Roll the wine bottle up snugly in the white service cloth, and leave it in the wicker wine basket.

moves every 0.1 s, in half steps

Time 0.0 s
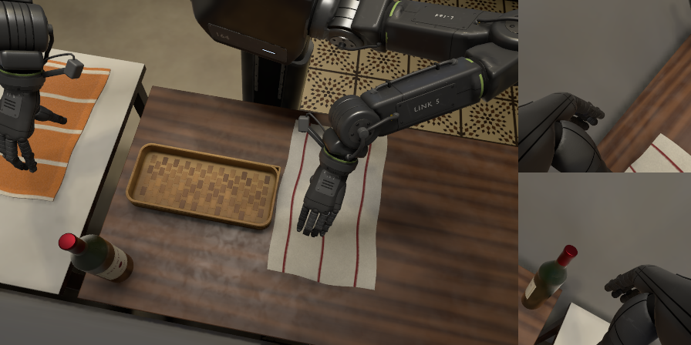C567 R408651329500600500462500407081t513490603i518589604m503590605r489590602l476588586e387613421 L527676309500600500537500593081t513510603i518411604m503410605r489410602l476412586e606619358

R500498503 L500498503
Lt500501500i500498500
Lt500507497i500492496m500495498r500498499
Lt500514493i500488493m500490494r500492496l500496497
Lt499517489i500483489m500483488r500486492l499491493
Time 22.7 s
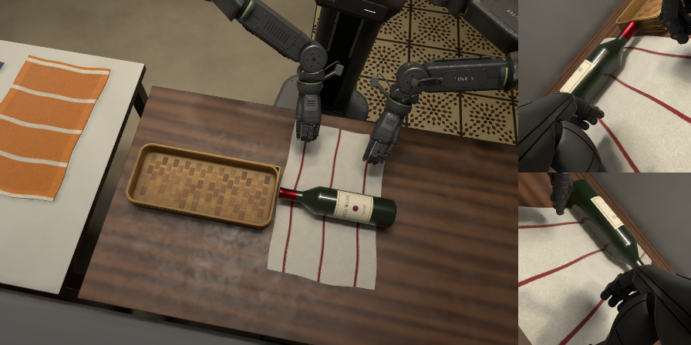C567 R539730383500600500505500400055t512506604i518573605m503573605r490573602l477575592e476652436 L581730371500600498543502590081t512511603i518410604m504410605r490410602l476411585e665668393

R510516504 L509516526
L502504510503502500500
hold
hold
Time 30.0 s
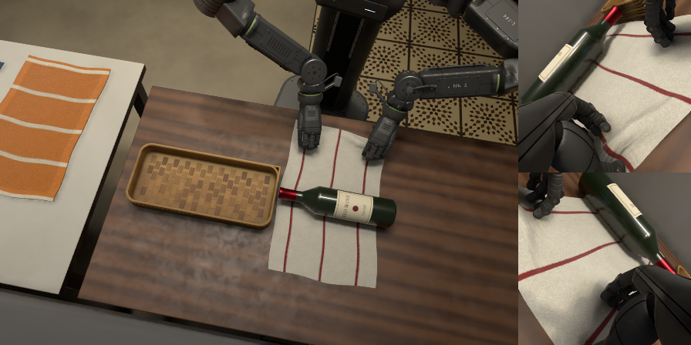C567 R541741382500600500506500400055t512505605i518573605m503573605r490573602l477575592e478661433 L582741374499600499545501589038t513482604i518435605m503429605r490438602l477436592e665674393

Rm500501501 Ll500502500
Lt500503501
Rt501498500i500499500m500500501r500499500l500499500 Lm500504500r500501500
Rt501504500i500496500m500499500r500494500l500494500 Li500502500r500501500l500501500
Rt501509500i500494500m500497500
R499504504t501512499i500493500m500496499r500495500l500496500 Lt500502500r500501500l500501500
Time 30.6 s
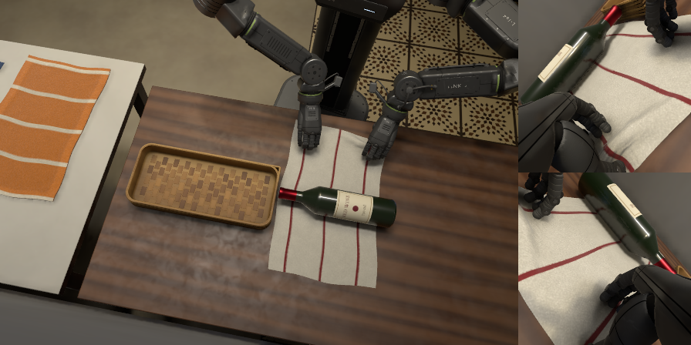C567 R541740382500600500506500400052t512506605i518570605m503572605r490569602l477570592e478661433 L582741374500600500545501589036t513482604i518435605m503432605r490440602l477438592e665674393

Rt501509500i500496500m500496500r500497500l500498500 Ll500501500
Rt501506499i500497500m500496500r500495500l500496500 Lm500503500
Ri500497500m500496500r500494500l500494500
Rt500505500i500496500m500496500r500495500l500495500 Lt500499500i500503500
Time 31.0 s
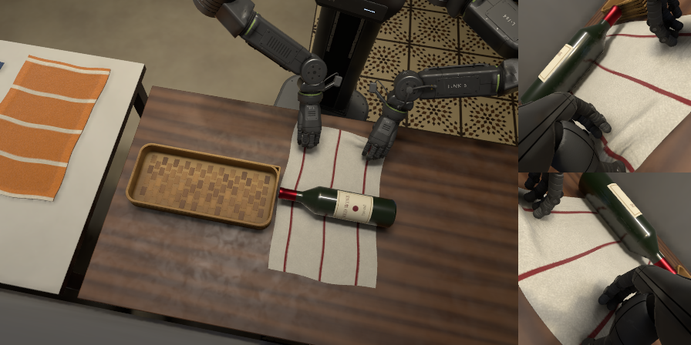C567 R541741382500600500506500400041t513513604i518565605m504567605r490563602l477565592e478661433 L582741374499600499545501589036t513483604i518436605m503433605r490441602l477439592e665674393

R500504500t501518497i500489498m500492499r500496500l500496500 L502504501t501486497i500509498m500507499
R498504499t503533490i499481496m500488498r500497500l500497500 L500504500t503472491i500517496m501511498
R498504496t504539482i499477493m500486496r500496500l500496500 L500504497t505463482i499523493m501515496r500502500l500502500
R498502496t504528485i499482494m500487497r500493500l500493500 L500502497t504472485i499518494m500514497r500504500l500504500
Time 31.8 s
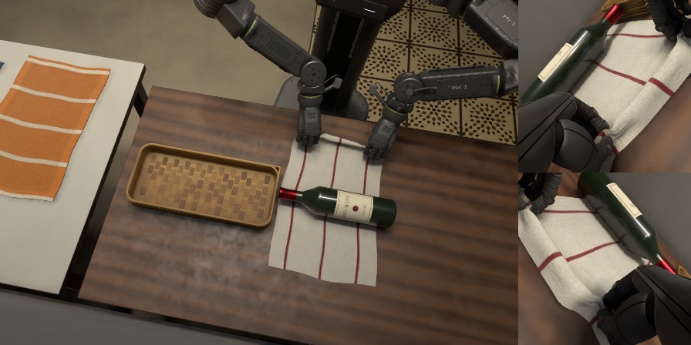C567 R541741381500600500506500400000t514543597i516551604m503548602r490550602l476551592e478661433 L582741372499600500545501589000t515457597i517448604m503450603r489448602l477447592e665674393

R497506495l500497500 L497504495i499521492m500507498r500504500
R497506495t503519489i500478491m501492497r500497500l501497500 L498504493t504481488i501522491m501507498r500503500l500503500
R497506495t504520487i501477490m500491496r500497500l501497500 L498506493t504480487m501508497l500502500
R497506495t503521487i500477490l500497500 L498506493t503479486i497522490m501508497r500503500l500503500
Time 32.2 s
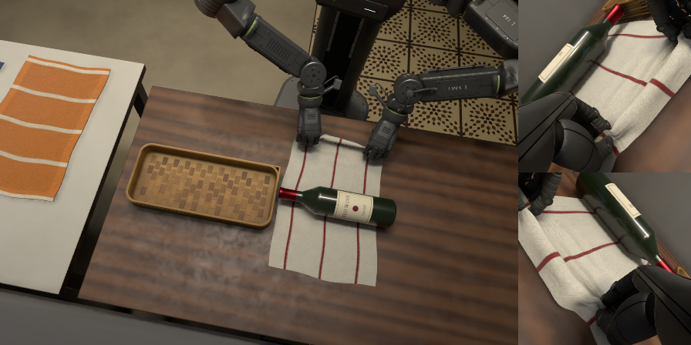C567 R540741380500600499506499400000t515543598i518550605m504545603r490545603l477547592e478661433 L582741371499600500545501589000t515457598i519449605m504452603r489452602l477451592e665674393

R497506495t503521486r500498500 L498506493i497523490
R498506493t503522486i498477489m500493497r500498500l500498500 L498504493
R498506493t503522485i498476489m500493497 L498504493t503478486
R498504493m501493497r500498500l500498500 L499506492t503478485i497523489m500508496r500501500l500501500
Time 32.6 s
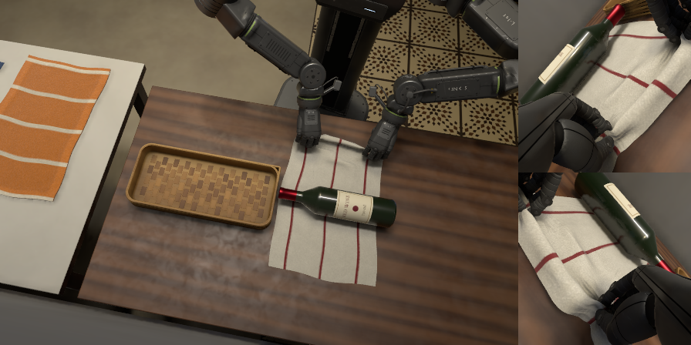C567 R540741379500600499506499400000t515543598i518549605m503543603r490543603l477545592e479661433 L581741371499600500545501589000t515457598i520450605m504453603r489455602l477453592e665673393

R497504495t503523484m501493496 Lt503477485
R495506493i498475488m501492496r500498500l500498500 L501504493i497524489r500501500l500501500
hold
Rt503524484 Lt504477484i498525488m500509496r500501500l500501500
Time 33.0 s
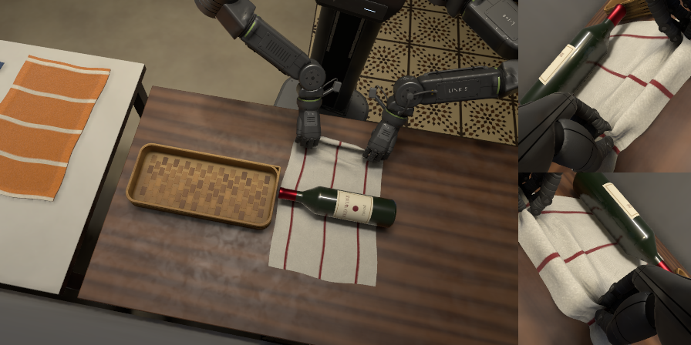C567 R540740378500600499506499400000t515542599i518548606m505543604r490541603l476542592e479661433 L581740369499600500545501589000t515456599i519449606m504453603r489456602l477454592e664673393

hold
Rt503525483m499491495 L500506500
Ri497475487 Ll500501500
Rr500499500l500499500
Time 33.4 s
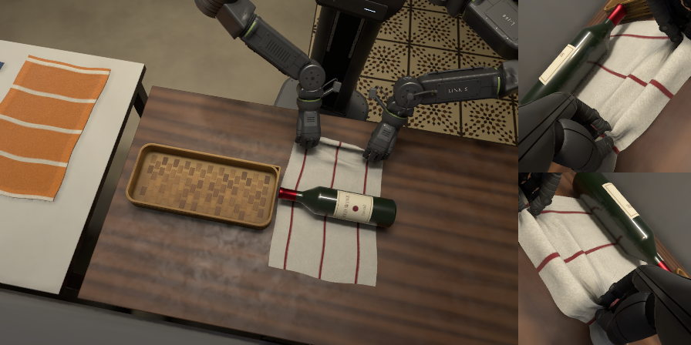C567 R540740378500600499506499400000t515544599i519549606m503540603r490540603l477542592e479661433 L581740369499600500545501589000t515456599i518449606m503454603r489457602l477455592e664673393

R498504499i497474487 L500502497
R498494496 L500492494
R498480490t503524483 L498478490
R496458483i497473486r500499500l500499500 L497458485i498526488
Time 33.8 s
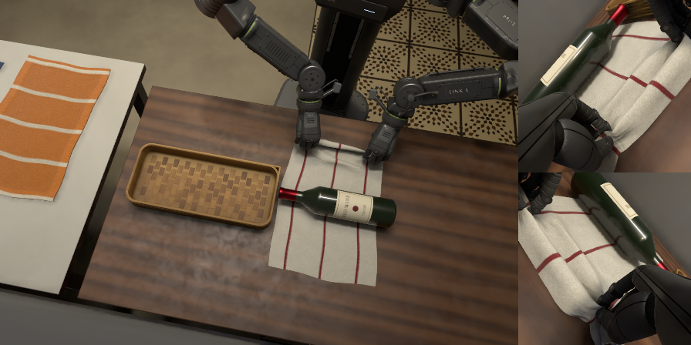C567 R540740377500600500506500400000t515544599i519549606m503539602r490540603l476541592e479660433 L581740368500600500545500589000t514456599i518449606m503454603r489457602l477455592e664673393

R496440483m501495498 L496442483
R496440486t504524483i497472486 L495442485
R496452489 L496454489t504476483r500501500
R497474492i497471486m502494497 L497472492m501508496
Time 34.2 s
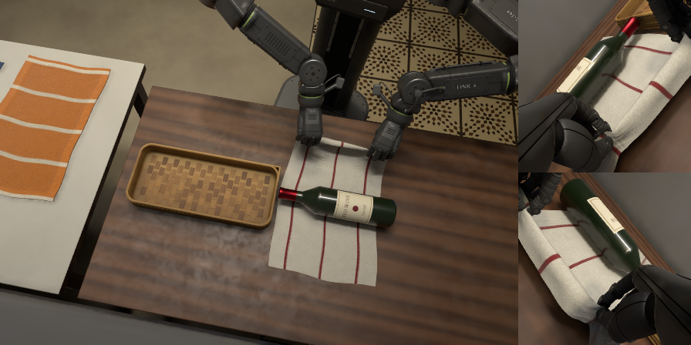C567 R539730373500600500506500400000t514545599i518550607m503538602r490539603l476540592e479654434 L580730365500600500545500589000t514456599i518448606m503454603r489457602l477455592e665669393

Rt504525482
Ri497470486 Li498527487m501509496
Ri496470485
Rt504526481i496469485m501495497
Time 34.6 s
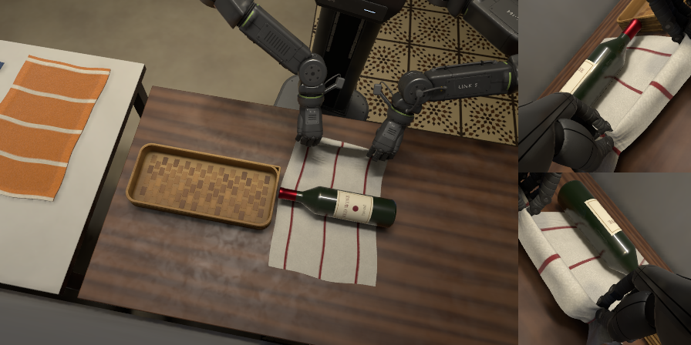C567 R539729373500600500506500400000t515545600i519550607m503537602r490539603l476540592e479654434 L580729364500600500545500589000t515456599i519449606m504454604r489457602l477455592e665669393

Ll500501500
Rm501494497
Rm499492495
hold
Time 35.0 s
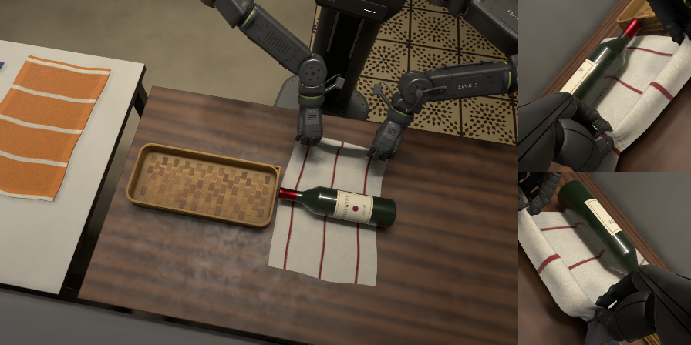C567 R539729373500600500506500400000t516544600i520550607m504537603r490539603l476540592e479654434 L580729364500600500545500589000t515456599i519449606m504454604r489457602l477456592e665669393

hold
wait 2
R496486489 L498486490
R494474473 L494474473
R489454451 L489454451e484474491
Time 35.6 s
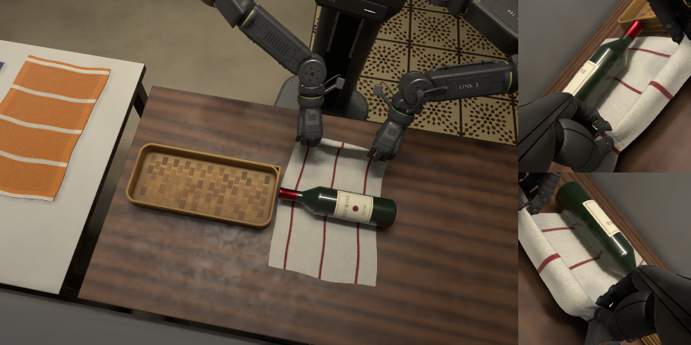C567 R538728371500600500506500400000t516544600i520550607m504537603r490539603l476540592e479653434 L580728363500600500545500589000t515456599i519449606m504454604r489457602l477456592e665668393

R487444436 L487444436
R485438423497500500500 L485438423497500500500
R483442416 L483440416
R481448412494500500500 L481448412494498500500
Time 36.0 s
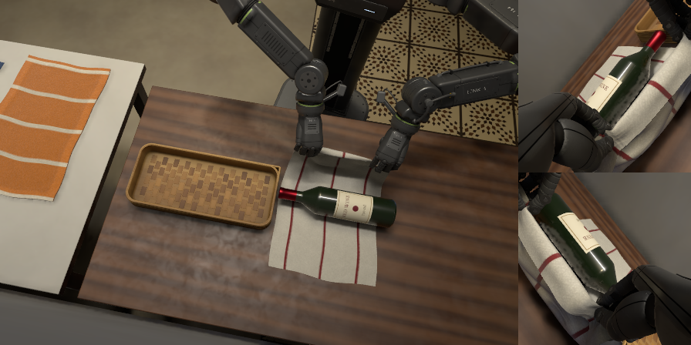C567 R536719359500600500506500400000t516544600i520550607m504537603r490539603l476540592e483650433 L578719350500600500545500589000t515456599i519449606m504454604r489457602l477456592e661663391

R482458408492500501500 L481458409493500502500
R481478409490500502500 L482478408490500502500e456490478
R481496409490500502500 L484498409490500502500
R483514413490500502500 L483514413489500501500
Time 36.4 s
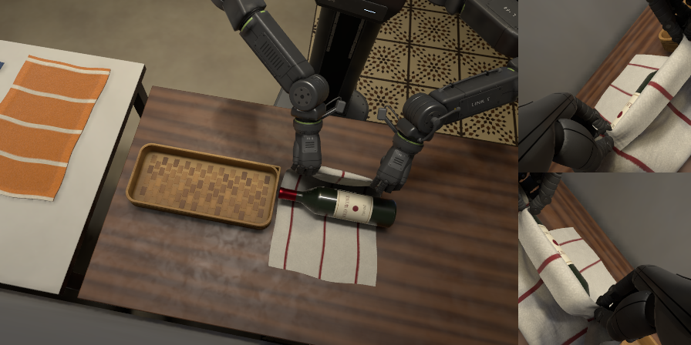C567 R533714343499600496506496400000t516544600i520550607m504537603r490539603l476540592e489653428 L574714334499600496545504589000t515456599i519449606m504454604r489457602l477456592e655661388

R483524419490502502500 L483524419489500501500
R484532430490502502500 L487532430489500501500
R487536441490500502500 L489536440490498502500
R488536453490500502500 L491536452490500502500
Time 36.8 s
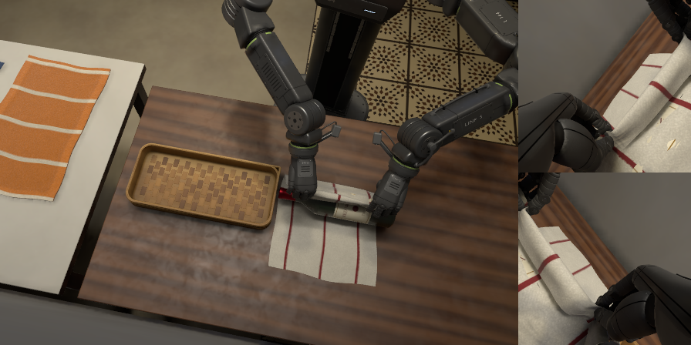C567 R530718330498600492506492401000t516544600i520550607m504537603r490539603l476540592e496661423 L572718321498600491545509589000t515456599i519449606m504454604r489457602l477456592e648664384

R492534461492500501500 L492534461
R493530468492500501500 L492530469493500502500
R494526473 L494524473
R494520479 L494520479
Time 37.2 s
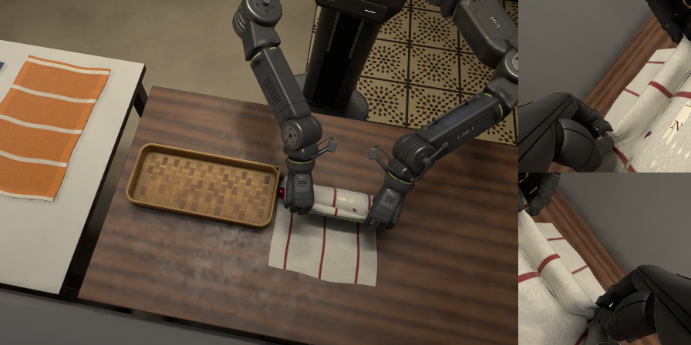C567 R529724323498599488506488401000t516544600i520550607m504537603r490539603l476540592e502668421 L570724315497599488545512589000t515456599i519449606m504454604r489457602l477456592e644668383

R495516485 L496514483497500500500
hold
hold
hold
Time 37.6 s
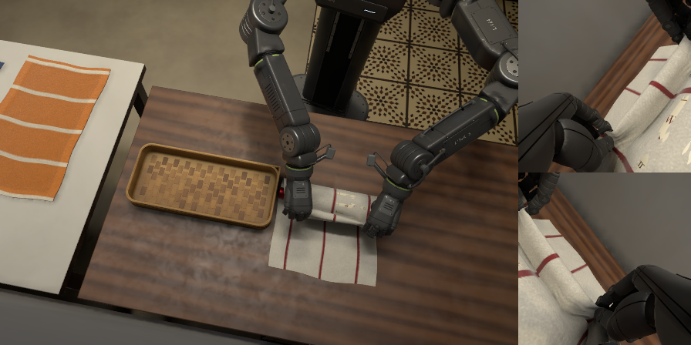C567 R528726320498599487506487401000t516544600i520550607m504537603r490539603l476540592e505671420 L570726312497599487545513588000t515456599i519449606m504454604r489457602l477456592e642669382

hold
hold
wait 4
R499498502496500502500t502522485i496473488m500497498r499503500l499502501e500514500 L498498499497500500500t503480486i497524489m500507496r500498500l499498500e496500499
R497498497493500502500t499500498i497493496m499513502r498514502l497512503e504520498 L497498495494500500500t500498499i498509496m500496500r500491501l498491501e490496499
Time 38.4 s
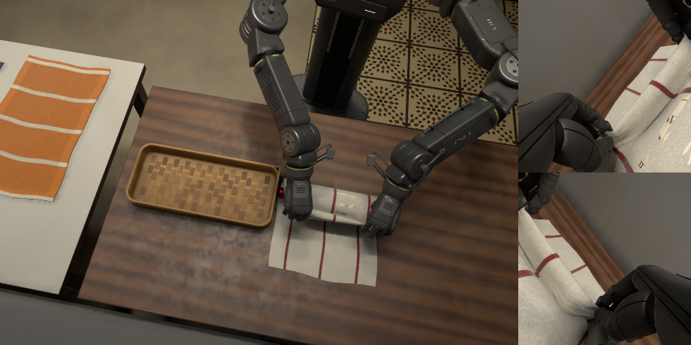C567 R528726320497599486507486401000t516544600i520550607m504538603r489540603l475542593e505671420 L570726312497599486545514588000t515456599i519449606m503454604r489456602l476455592e642669382

R498498493492500501500t497471505i499516500m499526503r499528502l500526501e503522500 L495498490492500501500t498522505i498492499m500486501r500482501l499481501e491500495
R497498492492500501500t497461504i499522498m499535503r500527500l502527499 L495498490490500502500t498531505i499486499m500484501r500481500l501479499
R497498492490500502500t497459503i499523497m500529501r501517498l503520497 L496498489490500502500t499533504i499484500m500484501
R497500492490500502500t499480500i499512498m500514499r502509498l501510498e508518499 L498498490490500502500t499516501i500491500m500491500r500492499
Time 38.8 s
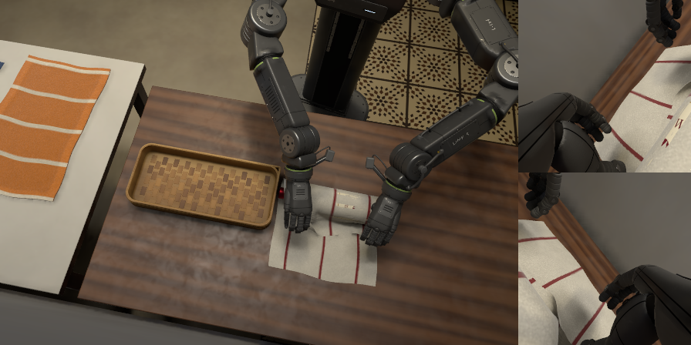C567 R528726318496598481507481402053t513506604i518572605m503572605r489569603l477568593e505674420 L569726309496598481544519588039t513486604i517435605m503436605r489436602l477434592e641669382

R497498492490500502500t499494500r501506499l501506499e508520499 L498498490492500501500t500505500i500498500m500496500
R497496492492502501500l500506498e510520501 L497496492490500502500t500499500l500499500
R497484495496506499500i500499500l500506498e513512498 L497484495490498502500
R497468500501512496500m500499500e511498499 L497470500492498503500
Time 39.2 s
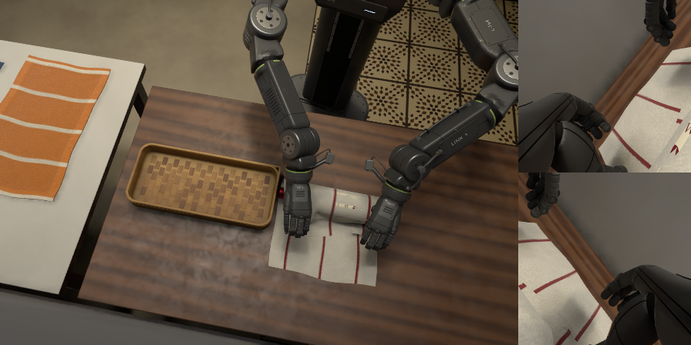C567 R527725315496597478505478403057t512504605i518574605m503574605r489574602l477575592e506676420 L569725307495597476544524587041t513487604i518434605m503434605r489434602l477432591e641670382

R496444505508520494500l500501500e515480497 L498448506492496506500
R491428511511528491500e517468496 L498434514489496509500e519482506
R476432522515534489500 L496444544485494511500e535490512
R460442531516536488500 L491458574483494514500e545498515
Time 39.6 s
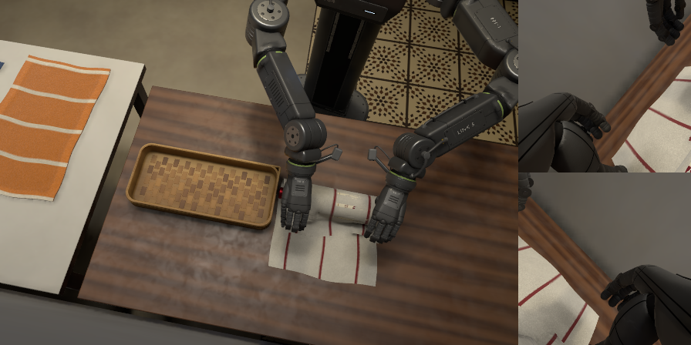C567 R525714317498599485488485402057t512505605i518574605m503573605r489574602l477575592e507671419 L569716311491595469540532586041t513487604i518434605m503434605r489434602l477432591e645668383

R445462542516538488500 L486482602483492514500e548512518
R438474547516538488500l500501500 L484494610483492514500
R444482544515532489500 L486502599485494511500
R454486534512526492500 L487504579489496509500
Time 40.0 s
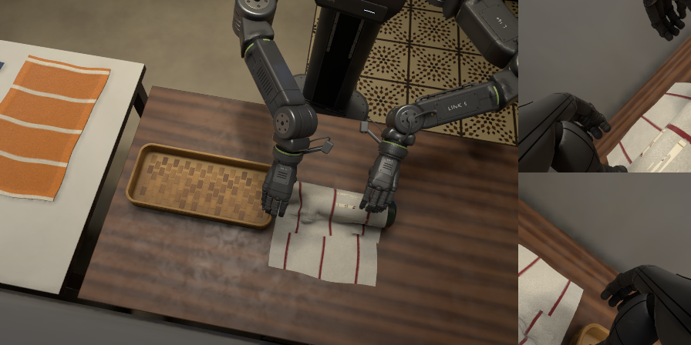C567 R516710324503600493467495406057t512505605i518574605m503573605r489574602l477575592e499667422 L566714327485590460533543584041t513487604i518434605m503434605r489434602l477432591e652671386

R473490522 L492502549
L497502524497498503500
hold
L499500504
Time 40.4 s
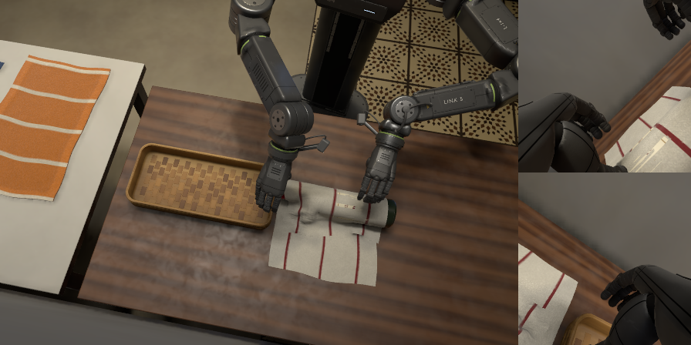C567 R514709326504600496463497407057t512505605i518574605m503573605r489574602l477575592e497665422 L566715331484589458532545583041t513487604i518434605m503434605r489434602l477432591e654673387

hold
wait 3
Lt513493501i501491500m500497501
Lt534477495i502473496m500483502r500490501l499497500
Lt543459482i504456484m500463498r498470497l496490498
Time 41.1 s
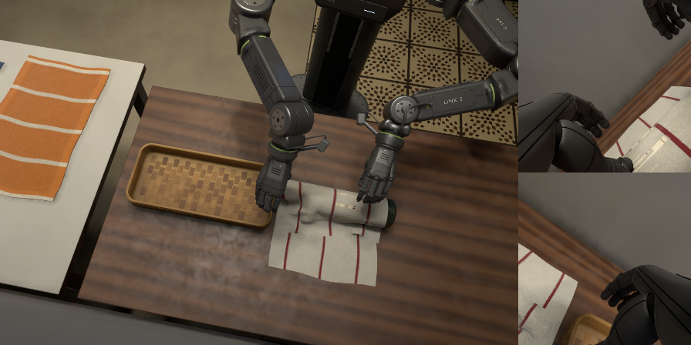C567 R514709326504600496463497407057t512505605i518574605m503573605r489574602l477575592e497665422 L566715331484589458532545583042t528480605i518423605m503428606r489431602l477431591e654673386

Lt531447468i504461480m500449485r497455487l493477490
Lt501445462i502475483m501461484r497461483l492473484
Li501488490r498480488l494480486
Lt486483489i501494494m500491492r499492493l497491493
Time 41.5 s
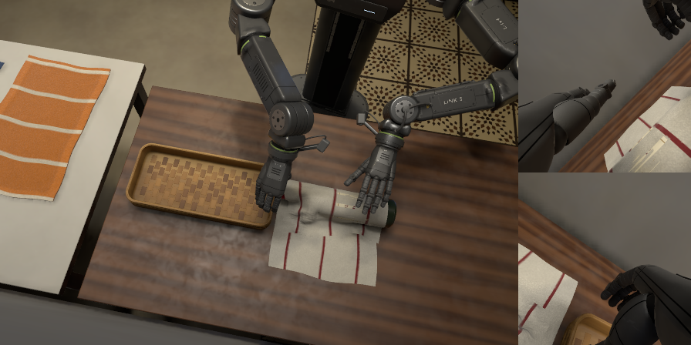C567 R514709326504600496463497407057t512505605i518574605m503573605r489574602l477575592e497665422 L566715331484589458532545583025t554417564i522383585m504377592r486384588l468403578e654673386

Lt492496499m500495494r499494494l499495496
L499500504t497499500m500496495l499496497
L501514511l499497496
L503534524
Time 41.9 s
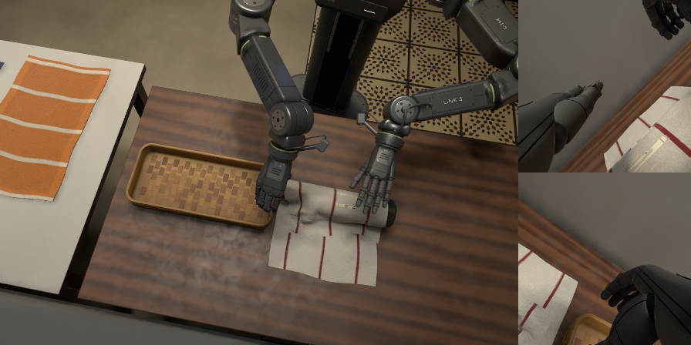C567 R514709326504600496463497407057t512505605i518574605m503573605r489574602l477575592e497665422 L566715332484589458532545583025t547413563i523380581m504372586r485378582l467397572e654673387

L507560538r500500499l500499498
L509580548l500498498e502538504
L509592553500498500500e497542503
L509590550
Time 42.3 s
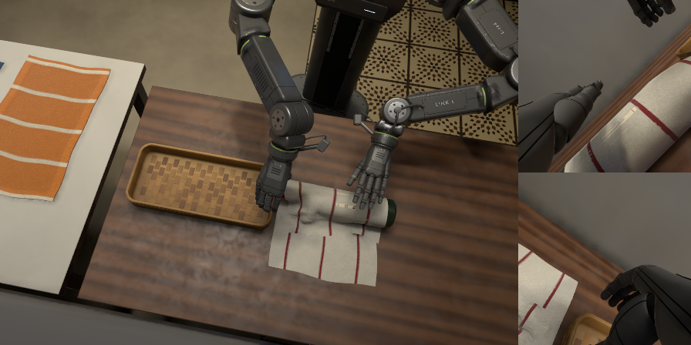C567 R514709326504600496463497407057t512505605i518574605m503573605r489574602l477575592e497665422 L567727338484589458531545583025t547413563i523380581m504372586r485379582l467397572e655679387

L505576528l500499498
L498556499
R499498504 L492530461
L487512433l500499499
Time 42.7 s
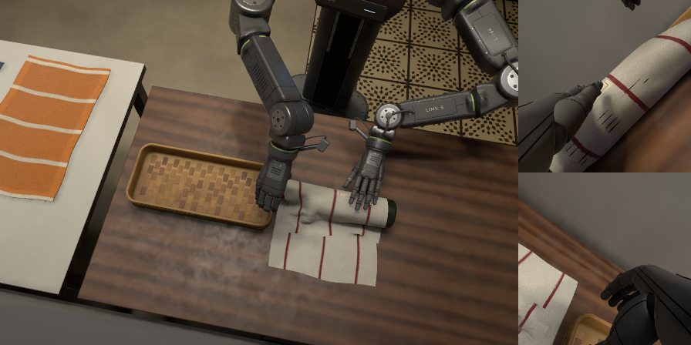C567 R514709326504600496463497407057t512505605i518574605m503573605r489574602l477575592e497665422 L568738339484589457531546583025t547413563i523378580m504372586r485378581l467396571e653684387

L483504413r500500501e462496483
L480502404l499501500e452494479
L480498401l499501500e449492480
L482500399t499500501e443496480
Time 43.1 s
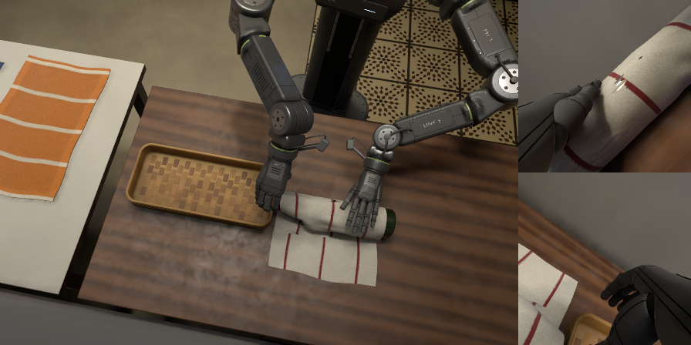C567 R514709326504600496463497407057t512505605i518574605m503573605r489574602l477575592e497665422 L564738324484589457531546583023t546412560i523380581m504372586r485378582l466397572e647683385

L480500398
L481500396t500502503r500500499l500499499
L480502398t500502503
L482504402t500502503r501500500l500499498
